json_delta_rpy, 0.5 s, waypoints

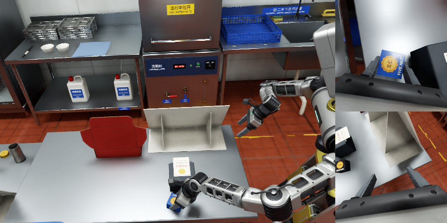R 390 -119 947, 57 0 -82, 0 -100 0, 85. L 641 275 826, 49 -8 -87, -17 -99 0, 59. Base. Camera 468 954 1867, 21 -76 -61, -97 -23 -5

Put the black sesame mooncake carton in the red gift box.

{"right": {"position": {"x": 35.7, "y": 91.2, "z": -12.2}, "rotation": {"roll": 3.9, "pitch": 3.2, "yaw": 0.5}}, "left": {"position": {"x": -0.1, "y": 0.1, "z": 29.6}, "rotation": {"roll": -0.1, "pitch": 0.0, "yaw": 0.1}, "grip": 0.45}}
